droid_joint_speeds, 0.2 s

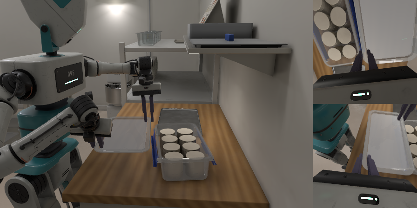R joints 31 53 -20 121 107 -96 132, 322 -155 148, -21 64 -74, 97 23 -7, 19. L joints 82 41 -73 111 -94 98 -9, 438 149 145, 8 -7 -99, -97 -22 -6, 19. Torso joints 386. Base. Camera 733 -943 559, -22 93 -29, 97 23 -1

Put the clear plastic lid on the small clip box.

[0.70, -0.55, -0.48, -0.79, -0.28, -0.26, -0.15, 1.00, 0.04, -0.14, -0.01, -0.78, -0.09, -0.04, -0.60, 1.00, 0.000, 0.000, 0.000, 0.00]
